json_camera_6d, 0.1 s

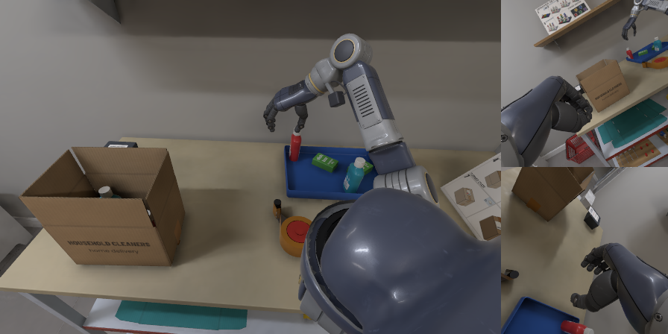R 96 -111 653, 0 59 81, -99 -9 7, 53, tips 15 13 124, 21 81 125, 4 80 126, -13 81 122, -27 83 109. L -500 256 127, 29 38 88, -15 92 -35, 0, tips 15 -41 123, 21 -51 125, 5 -50 125, -13 -51 122, -28 -53 109. Base. Head -45 41. Camera 630, 0 -76 -65
{"right": {"position": [0.096, -0.111, 0.653], "rotation": [-0.120, 0.803, -0.584, -0.993, -0.094, 0.074], "gripper": 0.053, "thumb": [0.015, 0.013, 0.124], "index": [0.021, 0.081, 0.125], "middle": [0.004, 0.080, 0.126], "ring": [-0.013, 0.081, 0.122], "little": [-0.027, 0.083, 0.109]}, "left": {"position": [-0.500, 0.256, 0.127], "rotation": [0.946, 0.030, -0.322, -0.149, 0.924, -0.353], "gripper": 0.000, "thumb": [0.015, -0.041, 0.123], "index": [0.021, -0.051, 0.125], "middle": [0.005, -0.050, 0.125], "ring": [-0.013, -0.051, 0.122], "little": [-0.028, -0.053, 0.109]}, "base": [0.000, 0.000, 0.000], "head": [-0.791, 0.711]}

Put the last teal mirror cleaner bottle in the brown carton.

{"right": {"position": [0.153, -0.109, 0.671], "rotation": [-0.180, 0.800, -0.573, -0.983, -0.117, 0.145], "gripper": 0.053, "thumb": [0.015, 0.012, 0.124], "index": [0.021, 0.081, 0.125], "middle": [0.004, 0.081, 0.126], "ring": [-0.013, 0.081, 0.122], "little": [-0.027, 0.083, 0.109]}, "left": {"position": [-0.500, 0.256, 0.127], "rotation": [0.946, 0.030, -0.321, -0.150, 0.924, -0.353], "gripper": 0.000, "thumb": [0.015, -0.043, 0.123], "index": [0.021, -0.048, 0.124], "middle": [0.005, -0.048, 0.124], "ring": [-0.013, -0.051, 0.122], "little": [-0.028, -0.053, 0.109]}, "base": [0.000, 0.000, 0.000], "head": [-0.789, 0.711]}
